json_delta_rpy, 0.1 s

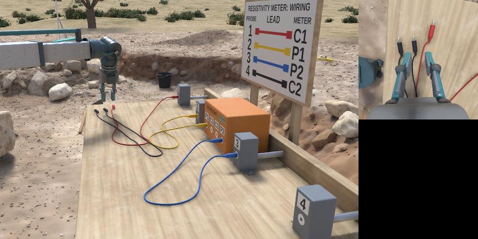R 697 483 69, -7 34 -94, 98 21 0, 28. Base. Camera 654 -941 411, 23 92 -30, 97 -24 0

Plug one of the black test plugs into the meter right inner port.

{"arm": {"position": {"x": -0.8, "y": -0.3, "z": -0.2}}}
